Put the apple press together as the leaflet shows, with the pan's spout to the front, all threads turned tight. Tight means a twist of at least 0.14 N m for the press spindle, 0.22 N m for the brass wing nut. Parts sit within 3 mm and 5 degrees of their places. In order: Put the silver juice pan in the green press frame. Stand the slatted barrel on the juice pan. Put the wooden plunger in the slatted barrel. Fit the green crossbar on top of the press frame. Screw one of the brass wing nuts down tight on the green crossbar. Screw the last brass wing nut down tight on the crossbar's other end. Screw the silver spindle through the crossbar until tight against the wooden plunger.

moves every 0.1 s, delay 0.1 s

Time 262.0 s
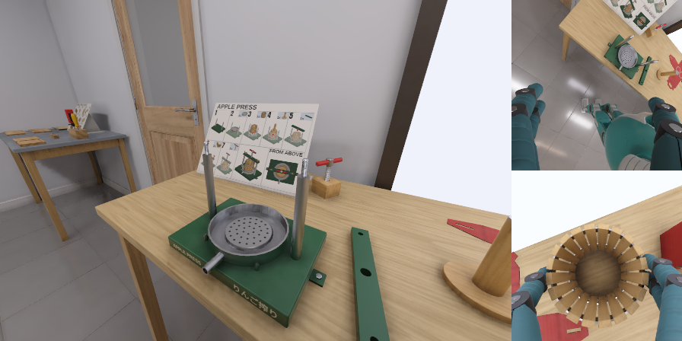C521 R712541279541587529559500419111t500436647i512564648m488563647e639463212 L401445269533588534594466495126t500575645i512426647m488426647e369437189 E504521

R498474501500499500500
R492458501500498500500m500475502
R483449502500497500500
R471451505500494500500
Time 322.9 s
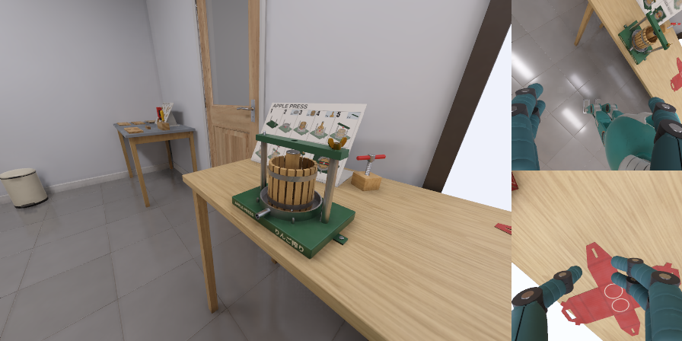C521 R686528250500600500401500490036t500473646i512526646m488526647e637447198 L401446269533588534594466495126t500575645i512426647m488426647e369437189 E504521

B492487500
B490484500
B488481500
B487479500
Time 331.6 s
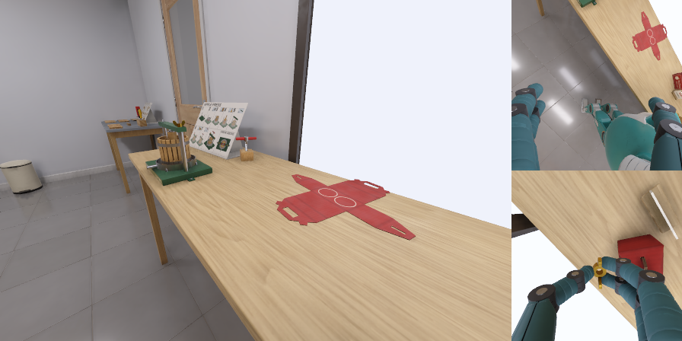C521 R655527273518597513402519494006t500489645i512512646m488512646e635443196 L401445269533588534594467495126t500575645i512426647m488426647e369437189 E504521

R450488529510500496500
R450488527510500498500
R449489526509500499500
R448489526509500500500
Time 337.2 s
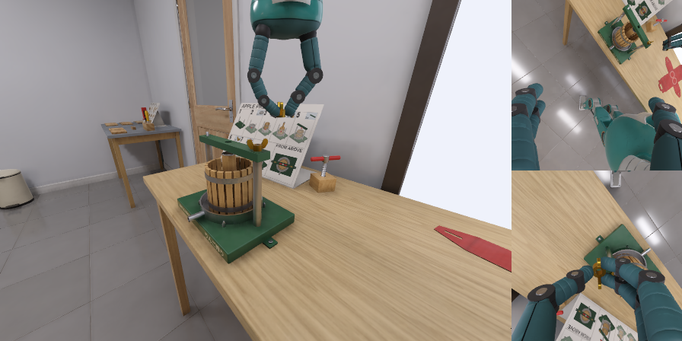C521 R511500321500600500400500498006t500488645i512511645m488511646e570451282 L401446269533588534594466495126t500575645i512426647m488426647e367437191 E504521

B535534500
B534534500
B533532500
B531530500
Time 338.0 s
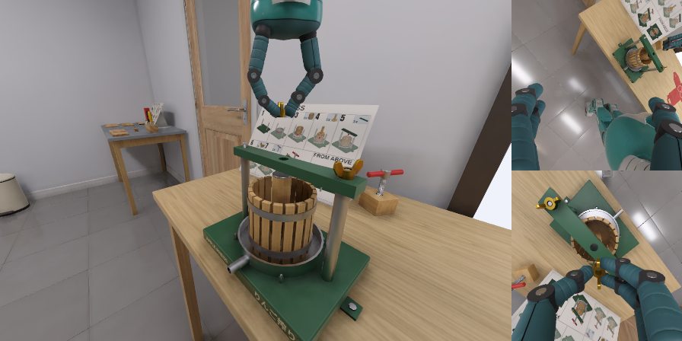C521 R511500321500600500400500498006t500488645i512511645m488511646e572451280 L401445269533588534594466495126t500575645i512426647m488426647e369437189 E504521

B520519500
B518517500
B515515500
B512512500
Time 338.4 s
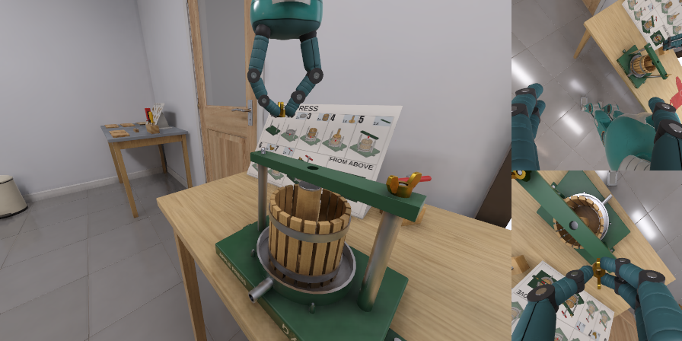C521 R511500321500600500400500498006t500488645i512511645m488511646e572451280 L401446269533588534594466495126t500575645i512426647m488426647e369437189 E504521

B509509500
B506506500
B503503500
hold
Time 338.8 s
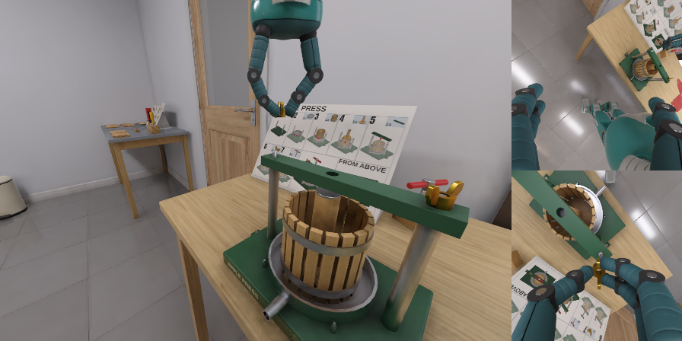C521 R511500321501600500400501498006t500488645i512511645m488511646e572451280 L401446269533588534594466495126t500575645i512426647m488426647e369437189 E504521

hold
hold
hold
hold
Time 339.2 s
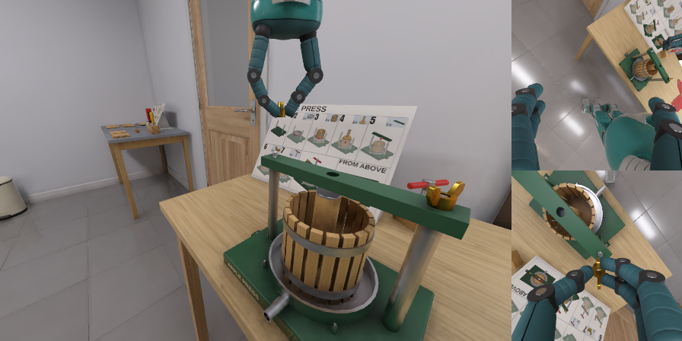C521 R511500321500600500400500498006t500488645i512511645m488511646e572452280 L401445269533588534594466495126t500575645i512426647m488426647e369437189 E504521

R499505500
R499510500
R499513501
R499513501
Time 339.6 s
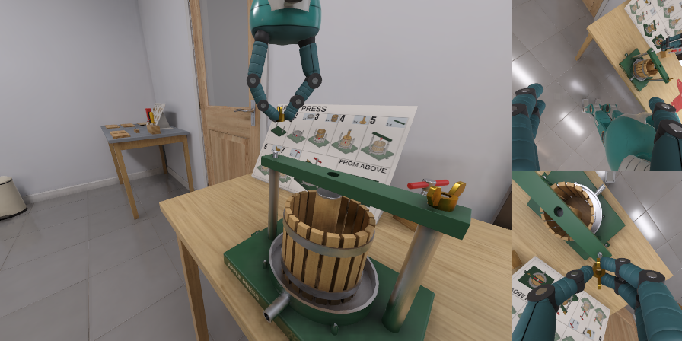C521 R511502321500600500400500498006t500488645i512511645m488511646e572453280 L401446269533588534594466495126t500575645i512426647m488426647e369437189 E504521

R499514501
R498515501500500499500t500511496i500492497m500493497
R498514500
R499513500
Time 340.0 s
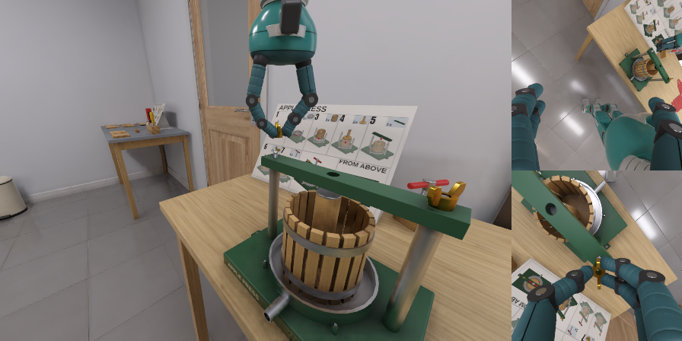C521 R510508322501600500400501498006t500488645i512511645m488511646e571456281 L401445269533588534594466495126t500575645i512426647m488426647e369437189 E504521

R500511501
R500509501
R500507500
R499506500500501500500
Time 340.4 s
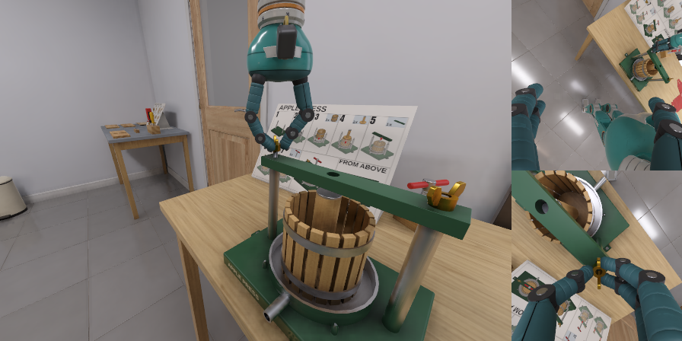C521 R510514322501600500400501498006t500488646i512511646m488511646e571459281 L401445269533588534594466495126t500575645i512426647m488426647e369437189 E504521

R500503500500505500500
R500501500500512500500
R499501499500527500500
R499501499500541500500e500497500
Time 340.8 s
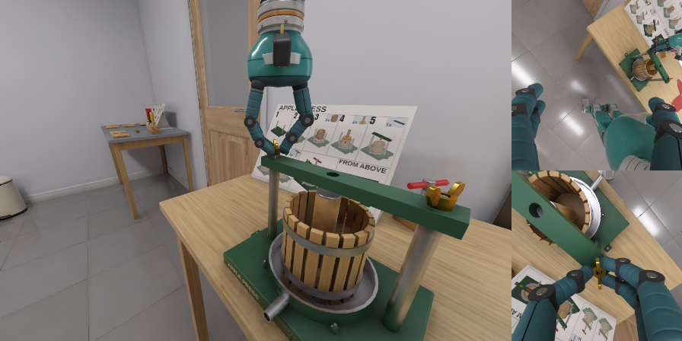C521 R510515322502600500401502513006t500488646i512511645m488511646e571460281 L401446269533588534594466495126t500575645i512426647m488426647e369437189 E504521

R499501499500547501500
R499501499500549501500
R499501499500550500500e500497499
R499501499500550500500
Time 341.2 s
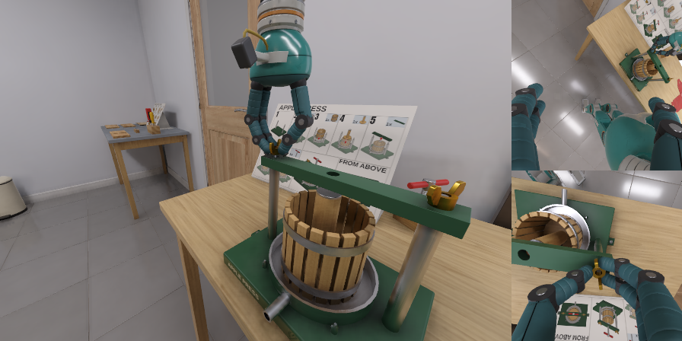C521 R510514321501600499426501567006t500488646i512510645m488512646e572459281 L401445269533588534594467495126t500575645i512426647m488426647e369437189 E504521

R499501500500550501500
R499502500500546501500t500507497i500496499m500494498
R499501500500528500500t500508497m500493498
R499501500500510500500t500510496i500495498m500492497
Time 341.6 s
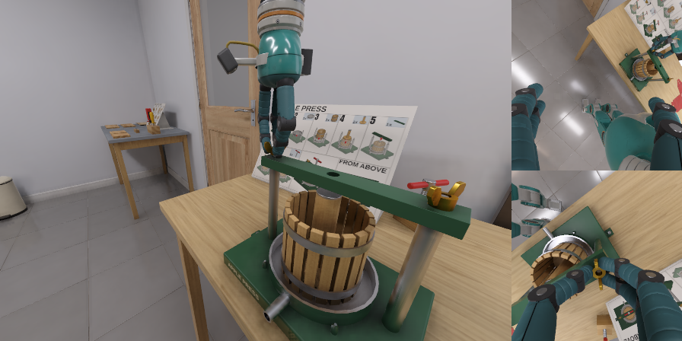C521 R509515321500600499490501599006t500488646i512510645m488512646e572458281 L401446269533588534594466495126t500575645i512426647m488426647e369437189 E504521

Rt500511495i500493497m500491497
hold
Rt500508497i500495498m500493498
Rt500503499i500498499m500498499
R499501501501499500500t500499500i500501500m500501500
R497499502t500498500i500502500m500502500
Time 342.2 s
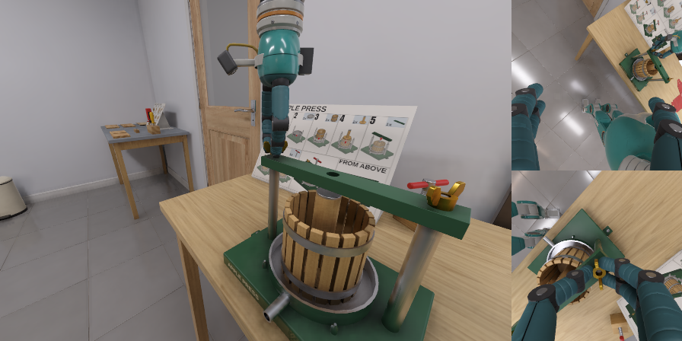C521 R509515321500600499499501600007t500487646i512511645m488513646e571458281 L401445269533588534594466495126t500575645i512426647m488426647e369437189 E504521

R494497502t500497500i500504500m500503500
R490496505t500496500i500505500m500504500e489495501
R488496510t500487499i500513501m500513500e484495501
R490497516t500487499i500512501
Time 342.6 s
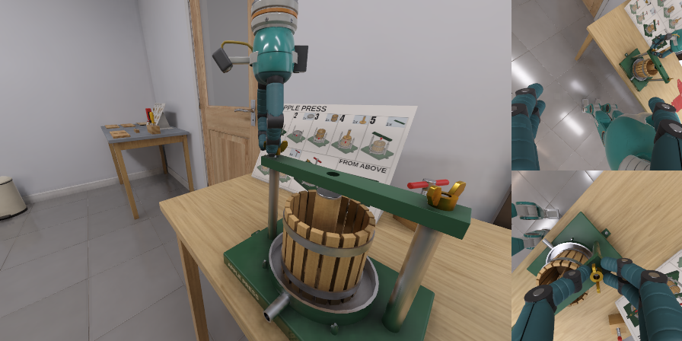C521 R507514322500600500498500600014t500484646i512514645m488516646e569457281 L401445269533588534594467495126t500575645i512426647m488426647e369437189 E504521

R494499521i500510501m500508500
R502500523t500496499
R510500522
R517500514t500503499
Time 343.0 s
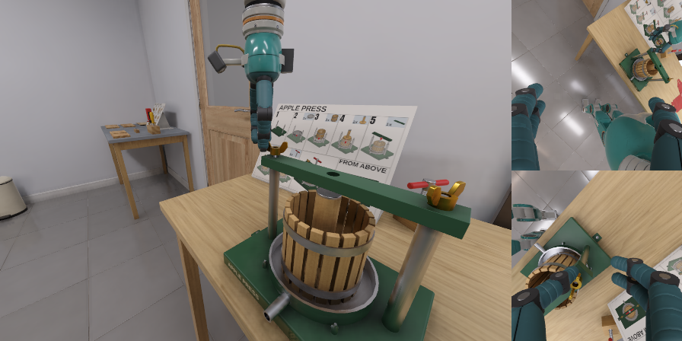C521 R504513330500600499498501600041t500468646i512526647m488526646e561457282 L401445269533588534594467495126t500575645i512426647m488426647e369437189 E504521

R521501504t500505499
R522501494t500505500
R518501486t500504500
R509502480500499500500t500501501
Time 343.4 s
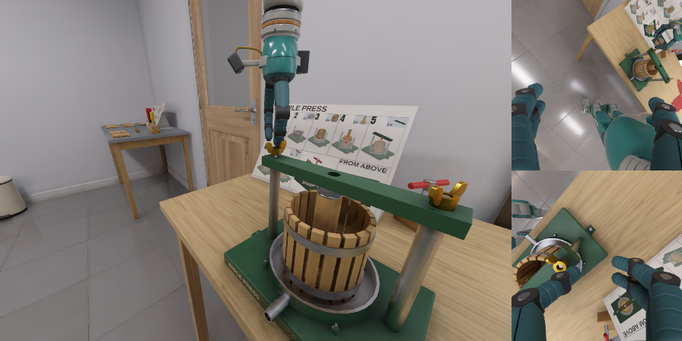C521 R512513333500600500498500600037t500472644i512527647m488526646e566458281 L401445269533588534594466495126t500575645i512426647m488426647e369437189 E504521

R498502478e514497497
R488501481t500497501
R482500488t500496501
R478500498t500496501
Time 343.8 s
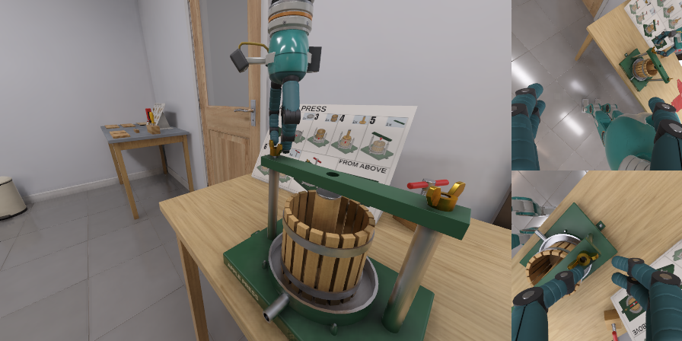C521 R512513325500600500498500600034t500475645i512527647m488526646e572457280 L401445269533588534594466495126t500575645i512426647m488426647e369437189 E504521

R479500507t500496501
R485500515
R493500520
R503500520t500502500
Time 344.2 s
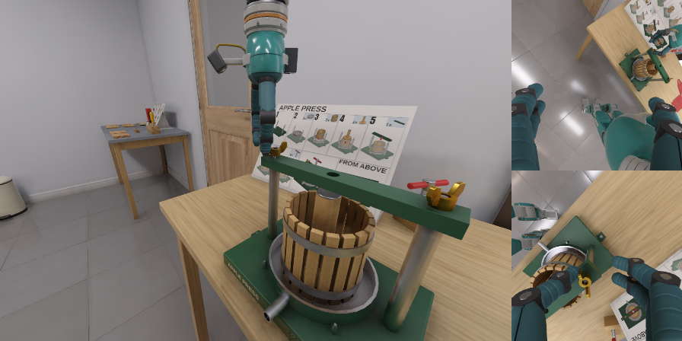C521 R504514327500600499497501600040t500469646i512527647m488526646e563458282 L401446269533588534594467495126t500575645i512426647m488426647e369437189 E504521

R511500518501499500500
R518500511t500504499
R522501502t500505499
R521501493t500505499
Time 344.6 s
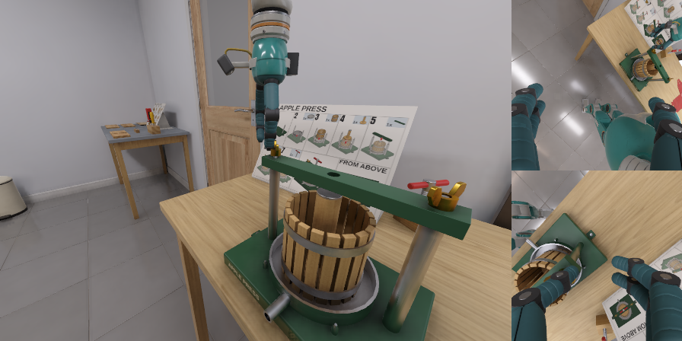C521 R508514334500600500496500600040t500469646i512527647m488526646e562458282 L401446269533588534594466495126t500575645i512426647m488426647e369437189 E504521

R516501484
R506501479e520496497
R497501479t500498500e511496498
R487501483499499500500t500496500e499498500
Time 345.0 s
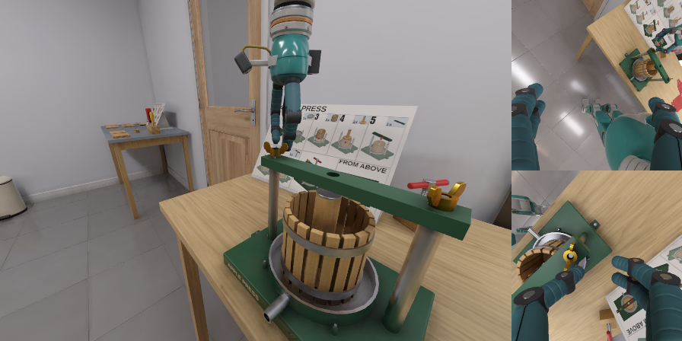C521 R514514328500600501497499600033t500476645i512527647m488526646e572458281 L401446269533588534594466495126t500575645i512426647m488426647e369437189 E504521

R482500489t500495501
R486500494t500495501
hold
hold
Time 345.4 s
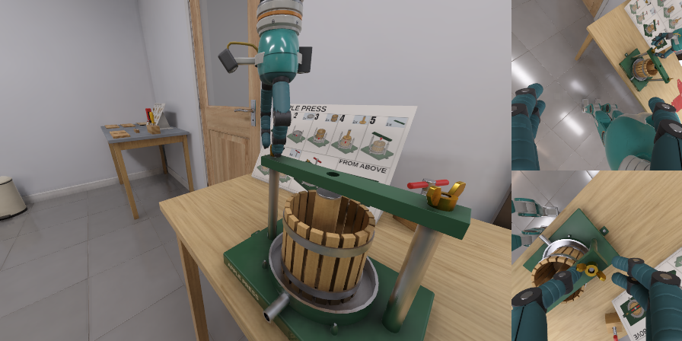C521 R509514323500600500496500600037t500472645i512527647m488526646e570457281 L401446269533588534594466495126t500575645i512426647m488426647e369437189 E504521

Rt500499500
R498500501
R491500505
R485500510t500501500
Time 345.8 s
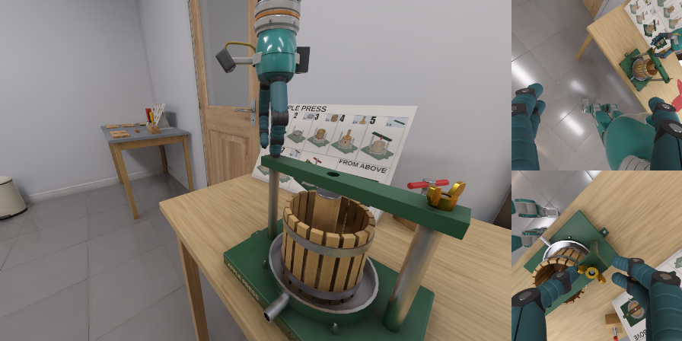C521 R507514324500600500496500600040t500470646i512527647m488526646e568457281 L401445269533588534594467495126t500575645i512426647m488426647e369437189 E504521

R487500516
R494500520t500503500
R505500521
R513500518t500504499
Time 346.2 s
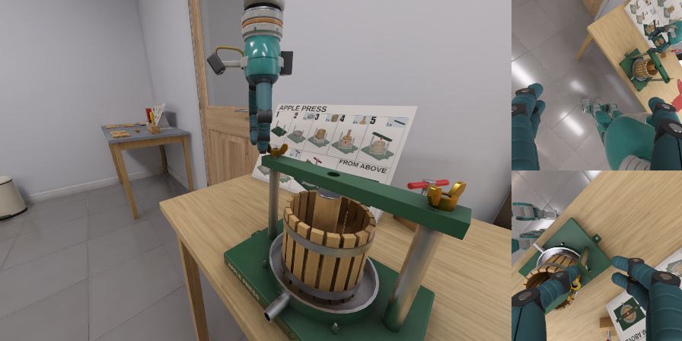C521 R504514330500600499496501600041t500469646i512527647m488526646e561458282 L401446269533588534594467495126t500575645i512426647m488426647e369437189 E504521

R519501509t500505499
R522501500t500505499
R520501491500499500500
R515501483
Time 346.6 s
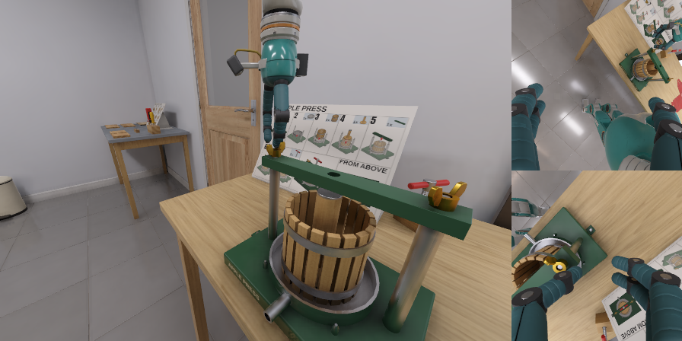C521 R512514333500600500496500600035t500474645i512527647m488526646e564458282 L401446269533588534594466495126t500575645i512426647m488426647e369437189 E504521

R505501479
R495501479t500497501e510496498
R486501484t500495501
R480500491
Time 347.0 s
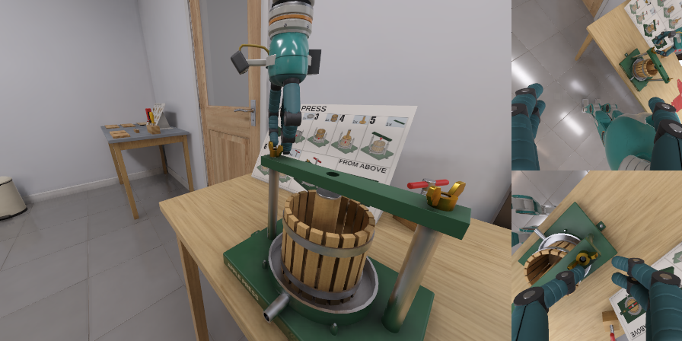C521 R512514325500600500495500600034t500476645i512527647m488526646e572457281 L401445269533588534594466495126t500575645i512426647m488426647e369437189 E504521

R478500500t500495501
R480499510t500496501
R487499517
R496500521
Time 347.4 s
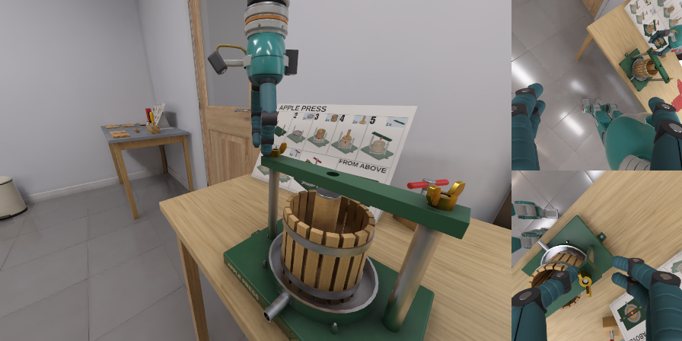C521 R504514327500600499495501600041t500469646i512527647m488526646e565458282 L401445269533588534594467495126t500575645i512426647m488426647e369437189 E504521

R506501520501499500500t500503499
R514500516
R520500508t500505499
R522501500t500505499
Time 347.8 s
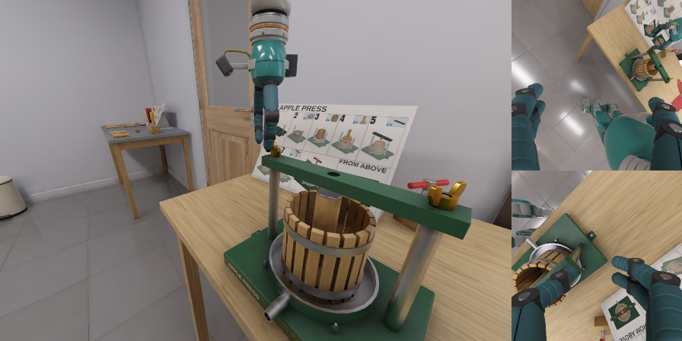C521 R507514334500600500494500600041t500469646i512527647m488526646e561458282 L401445269533588534594466495126t500575645i512426647m488426647e369437189 E504521

R520501490t500504499
R514501482e525496496
R504501479t500499501
R495501479
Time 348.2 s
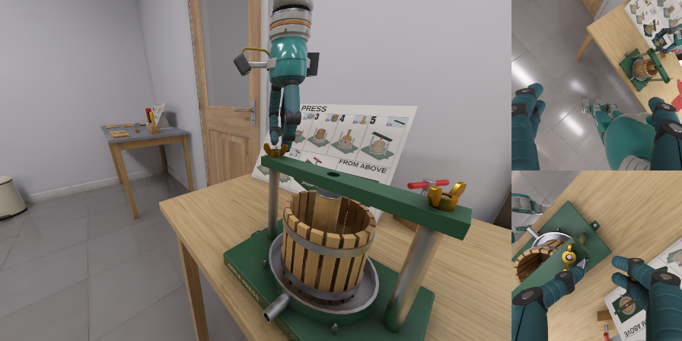C521 R514514329500600500494500600033t500476644i512527647m488526646e570458281 L401446269533588534594466495126t500575645i512426647m488426647e369437189 E504521

R489502485t500496501
R488500492t500495501
R494500494
R501500493t500496501
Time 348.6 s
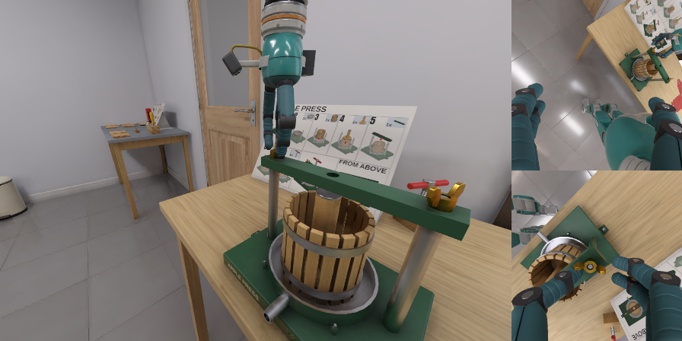C521 R510515323500600500494500600037t500472645i512527647m488526646e572458281 L401446269533588534594466495126t500575645i512426647m488426647e369437189 E504521

hold
Rt500499500
R500501500t500501499
hold
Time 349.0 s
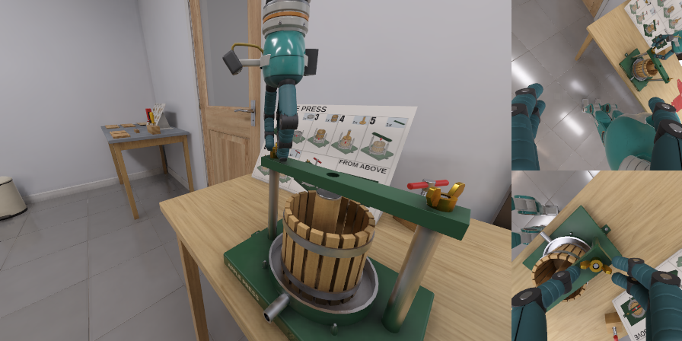C521 R511515322500600500494500600039t500470646i512527647m488526646e573458280 L401446269533588534594466495126t500575645i512426647m488426647e369437189 E504521

Rt500505500i500496500m500497501
Rt500511500i500495500m500491500
R500499501i500495500m500495500
R500499501500501500500t500505500i500495500m500495500
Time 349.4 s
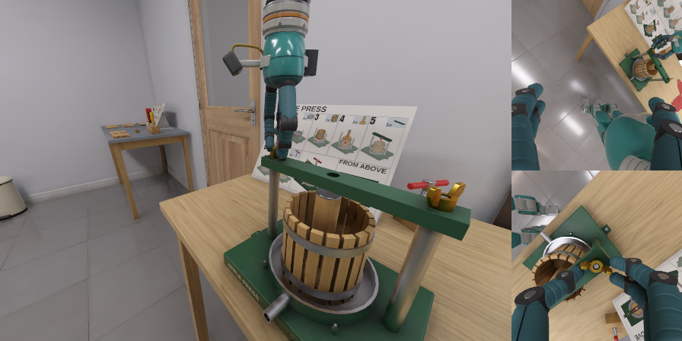C521 R511515322500600500494500600027t500478645i512523647m488522647e573458280 L401446269533588534594466495126t500575645i512426647m488426647e369437189 E504521

R500499500t500502500i500495500m500496500
Rt500502500i500499500m500498500
R500499500500503500500t500506498i500497499m500496499
R500500499500515500500t500509497i500494498m500494498
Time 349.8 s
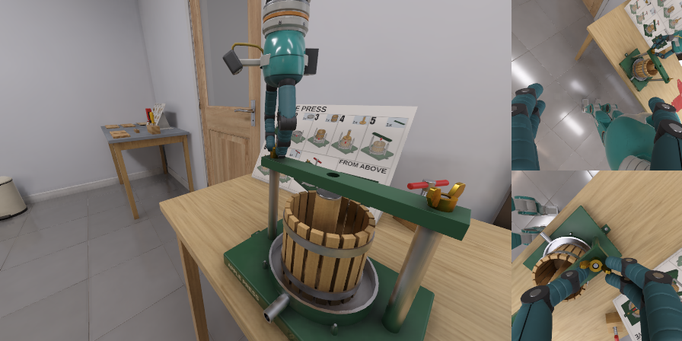C521 R511515322500600500495500600019t500482645i512519647m488518647e573458280 L401446269533588534594466495126t500575645i512426647m488426647e369437189 E504521

R500500498500528500500t500499500i500498500m500499500
R500500499500534500500t500496501e501496500
R499500499500534500500i500500501
R499500498500534501500t500496502
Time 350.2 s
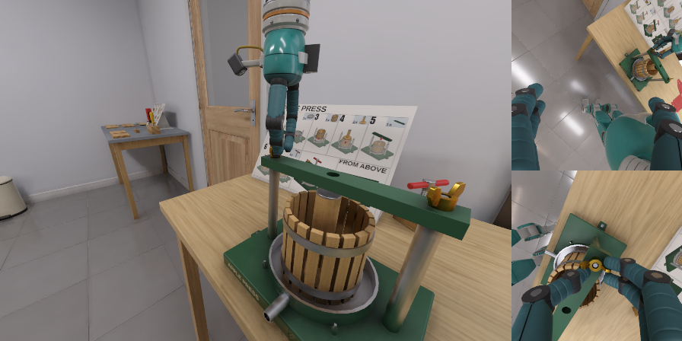C521 R511514322500600500536500593016t500483645i512517646m488516646e573457280 L401446269533588534594467495126t500575645i512426647m488426647e369437189 E504521

R499500498500535501500
R498501498500535500500t500497501
R498501498500534500500e497496500
R498501499500527500500
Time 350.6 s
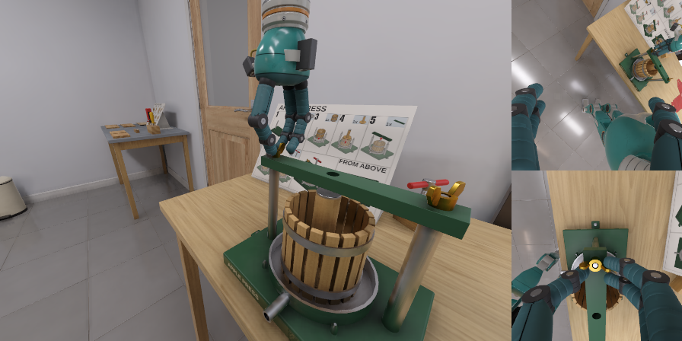C521 R510514321500600500581500558017t500482645i512517647m488516646e573456280 L401445269533588534594466495126t500575645i512426647m488426647e369437189 E504521

R498501500500519500500
R498501500500510500500
R499500500500504500500t500497501
hold
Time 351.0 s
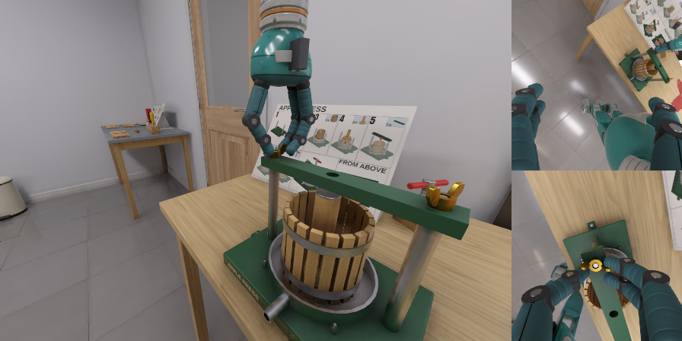C521 R510514320500600500590500544017t500482645i512517647m488516646e573455280 L401446269533588534594467495126t500575645i512426647m488426647e369437189 E504521

hold
Rt500492501i500505500m500505500
Rt500482500i500515500m500513500
Rt500479500i500518500m500513500
Rt500481499i500519500
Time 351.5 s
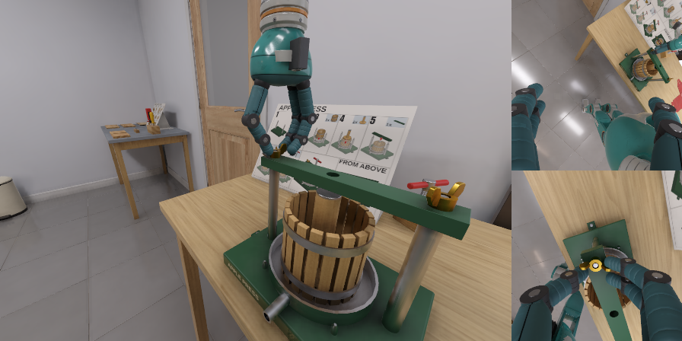C521 R510514320500600500590500543033t500473646i512522646m488524646e573455280 L401446269533588534594466495126t500575645i512426647m488426647e369437189 E504521

Rt500496499i500509499
Rt500504500i500499500
Rt500507500i500495500
hold
